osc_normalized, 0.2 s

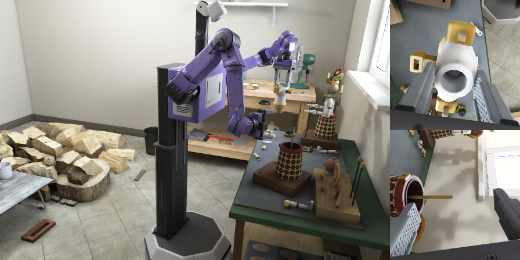R 455 -126 327, 39 91 -16, -3 18 98, 94. L 424 167 448, 0 -1 -100, -97 25 0, 49. Base. Camera 740 -1403 750, -42 84 -34, 89 46 3

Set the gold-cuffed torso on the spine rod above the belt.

[0.000, 0.000, 0.000, 0.000, 0.000, 0.000, -1.00, 0.099, -0.322, 0.111, 0.000, 0.000, 0.000, 0.17, 0.000, 0.000, 0.000]
